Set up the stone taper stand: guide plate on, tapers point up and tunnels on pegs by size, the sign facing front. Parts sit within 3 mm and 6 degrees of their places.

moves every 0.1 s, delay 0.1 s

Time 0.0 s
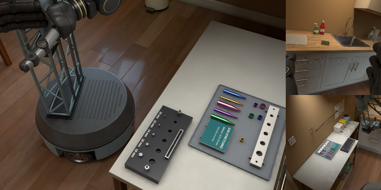C549 R418613392423506437436485576152t500408676i530590678m500590678r470590678e501499452

hold
B505500500
B518500500
B533500500
B542500500
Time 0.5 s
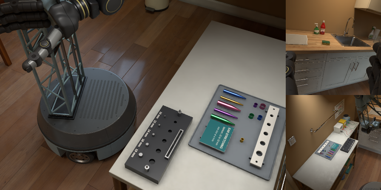C549 R421613391423506437436485576152t500408676i530590678m500590678r470590678e504499452

B541500500
B529500500
hold
hold
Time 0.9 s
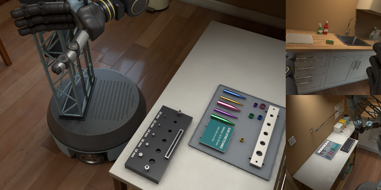C549 R437613390423506437437485576152t500408676i530590678m500590678r470590678e519499451

hold
hold
hold
hold
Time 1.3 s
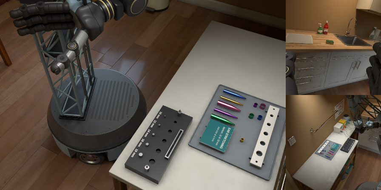C549 R437613390423506437436485576152t500408676i530590678m500590678r470590678e519499450

hold
hold
hold
hold
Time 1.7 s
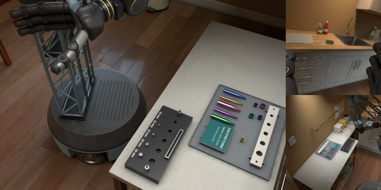C549 R436613390423506437437485576152t500408676i530590678m500590678r470590678e519499451

hold
R500502500
R500507500e500507500
R500514500e500514500
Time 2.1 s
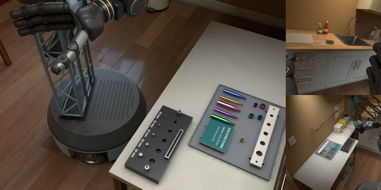C549 R436614390423506437436485576152t500408676i530590678m500590678r470590678e519499450

R500520500e500520500
R500524500e501524499
R500526501e501527499
R500525501e501525499
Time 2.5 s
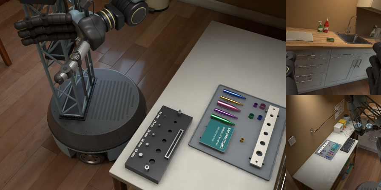C549 R436623390423506437437485576152t500408676i530590678m500590678r470590678e520507450

R500521500e500521500
R500520500e500520500
R500519500e499519500
R500520500e500520500
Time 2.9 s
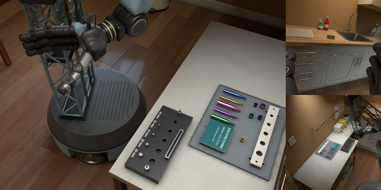C549 R436632390423506437437485576152t500408676i530590678m500590678r470590678e520516450

R500519500e500519501
R499521501e500521500
R500521501e500521500
R500520500e500520500
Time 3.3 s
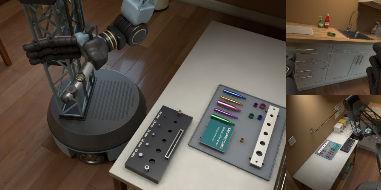C549 R436641390423506437437485576152t500408676i530590678m500590678r470590678e520525450

R500519500e500519500
R500518500e500519500
R500518500e500518500
R500517500e499517501
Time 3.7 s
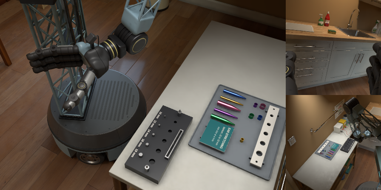C549 R436649390423506437436485576152t500408676i530590678m500590678r470590678e520533450

R500513500e498513502
R500507500e498507502
hold
R500500500
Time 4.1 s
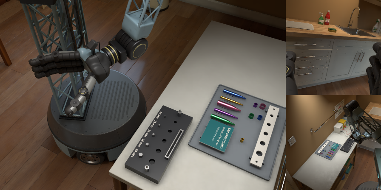C549 R436653390423506437436485576152t500408676i530590678m500590678r470590678e519539451

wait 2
Rt500502500i500498500m500498500r500498500
Rt500495496i500500499m500500499r500500499
Rt500511504i500499499m500499499r500499499
Rt500530509i500498499m500498499r500498499
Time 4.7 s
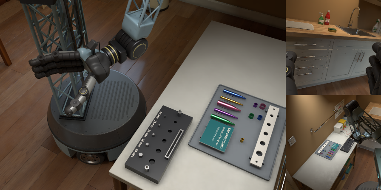C549 R436653390423506437436485576152t500408676i530589678m500589678r470589678e519538451

Ri500496500m500496500r500496500
Rt500531507i500495500m500495500r500495500
Rt500531504i500494501m500494501r500494501
Rt500532502i500493501m500493501r500493501
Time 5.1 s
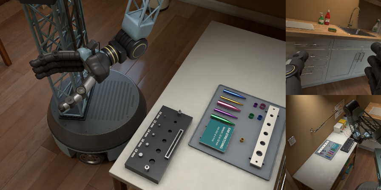C549 R436653390423506437436485576126t500435684i530585678m500585678r470585678e519538451

Rt500531500i500493501m500493501r500493501
Rt500526498i500494500m500494500r500494500
Rt500520497i500494500m500494500r500494500
Rt500515496i500495500m500495500r500495500
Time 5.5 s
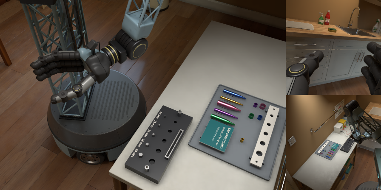C549 R436653390423506437436485576084t500469686i530577679m500577679r470577679e519538451

Rt500505499i500498500m500498500r500498500
R504501501503499500500t500504499i500498500m500498500r500498500
R510502501507498500500t500504498
R519503502512497500500
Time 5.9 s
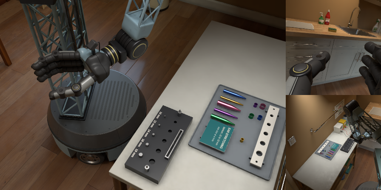C549 R437654390423507436436484575069t500480684i530573679m500573679r470573679e519538451

R526504502516496500500t500504498i500498500m500498500r500498500
R534506503521493501500t500504498
R541508503526491501500t500504498
R548509504530487501500t500504498
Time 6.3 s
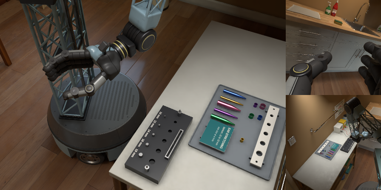C549 R447656391427520435432468566062t500485681i530571678m500571678r470571678e518529455

R553509504532484500500t500504498
R555510504531480500500t500503498
R555510504530478500500t500503498
R555511504529475500500t500503498
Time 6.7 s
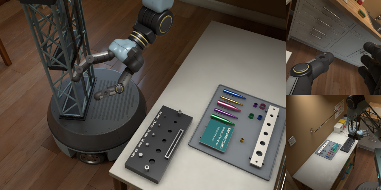C549 R469660392441548435423444530057t500490679i530570678m500570678r470571678e513515462

R555511503527473499500t500503498e479476505
R555511503524471498500t500503498
R555511503522469498500t500503497
R555512503519467497500t500503497
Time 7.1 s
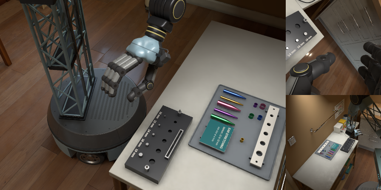C549 R492666394464571440422442478054t500493677i530570678m500570678r470570678e507505466

R555512504517466496500t500503497
R555514503515466497500t500503497e487499490
R556515503512465497500t500504497e486505483
R557516503510464498500t500504497e489510480
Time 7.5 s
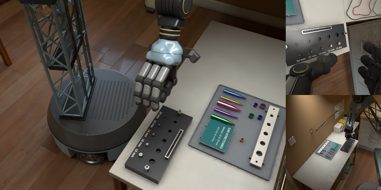C549 R516671396492586449443454432050t500497673i530570678m500570678r470570678e503503465

R558517503508463499500t500504497e494515479
R560519502505463501500t500503497
R561522503504463503500t500502497
R561524503503463505500
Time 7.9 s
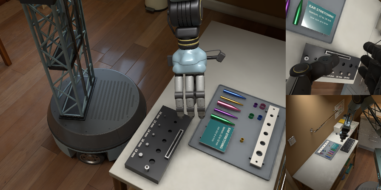C549 R541678397515591462487464408046t500501670i530570678m500570678r470570678e504509459

R561525503502463506500
R562526503501464508500t500501499
R561527502501465509500
R560527503501466509500
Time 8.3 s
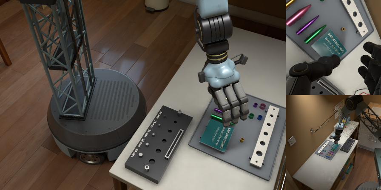C549 R567688399522594475539468413045t500502668i530570678m500570678r470570678e519522461

R555525502501467508500
R548523501501472506500
R540523501501477504500
R528525500500485502500
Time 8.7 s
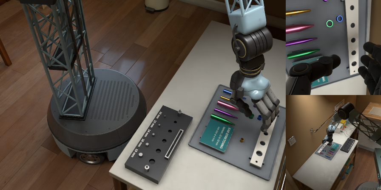C549 R590699400518597487577478441044t500503668i530570678m500570678r470570678e533540464

R517526498500492501500
R508522498500497500500e506523497
R504515499e503514498
R501507499e501506499
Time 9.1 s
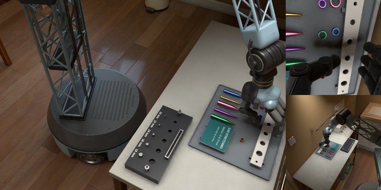C549 R599709400517598491586481453044t500503668i530570678m500570678r470570678e537553463

hold
hold
hold
R499500499
R499502497
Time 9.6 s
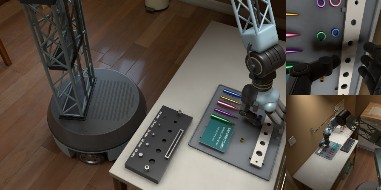C549 R599711400517598491586480453044t500503668i530570678m500570678r470570678e537555462

R499503496
R499504496499500499500
R499503496
R499504496
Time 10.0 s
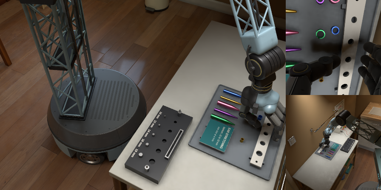C549 R599712398518598490586480453044t500503668i530570678m500570678r470570678e537556461

R500504496
R500504497
R501504498
R501505499
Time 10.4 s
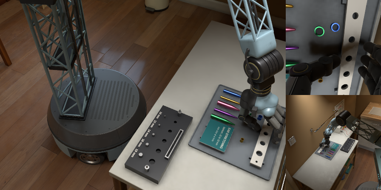C549 R598714397518598490586479453044t500503668i530570678m500570678r470570678e537558460

R501506499
R501505499
R500505500
R500505500
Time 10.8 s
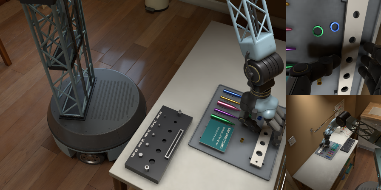C549 R599716396518598490586479453044t500503668i530570678m500570678r470570678e537560460

R500505500
R500499500t500498502
Rt500496503
Rt500495503
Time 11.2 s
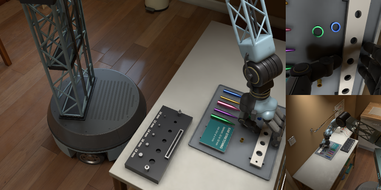C549 R599717396518598490586479453043t500504667i530570678m500570678r470570678e537561460

Rt500497502
Rt500497502
Rt500497502
Rt500496502i500493501m500493501r500493501
hold
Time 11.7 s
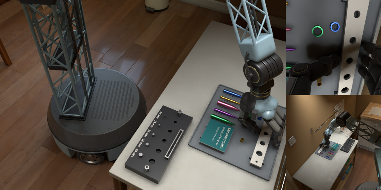C549 R599716396518598490586479453045t500502668i530570678m500570678r470570678e537560460

Ri500493501m500493501r500493501
R500501501i500493501m500493501r500493501
Rt500497502i500494500m500494500r500494500
Rt500498502r500495500
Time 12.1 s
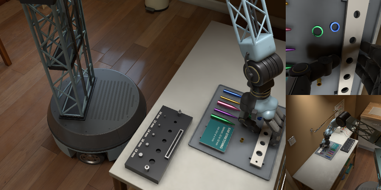C549 R599716396518598490586479453037t500501668i530562680m500562680r470562680e537560460

Ri500497500m500497500r500497500
Rt500499502i500497500m500497500r500497500
hold
Rt500499501i500497499
Rm500497500r500497500
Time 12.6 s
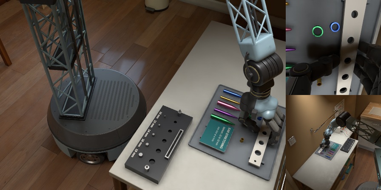C549 R599716396518598490586479453033t500502669i530558679m500558679r470558680e537560460

Rt500498501i500496500
Ri500495500m500496500
Rt500498500i500493500
R500501501
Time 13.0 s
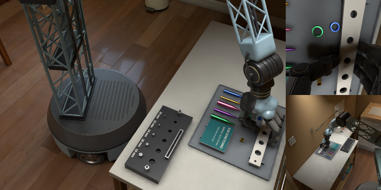C549 R599716396518598489586479453032t500501669i530556679m500557679r470557679e537560460

R499499501
R499497501
R499495500t500503499i500499499m500499499r500498499
R499492500t500506498m500500499r500499499
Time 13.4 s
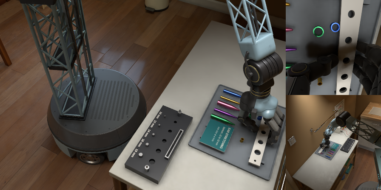C549 R599715397518598490586479453033t500499669i530553679m500555679r470556679e537560460

R498489501i500501499m500501499
R498487502t500506498i500499499m500500499r500498499
R498487502t500506498i500496500m500498500r500496500
R499489501i500493500m500495500r500494500
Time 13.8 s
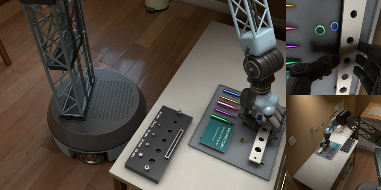C549 R598711397518598490586479453032t500501669i530556678m500557678r470557678e536556460

R499493501
hold
hold
hold
R498494500
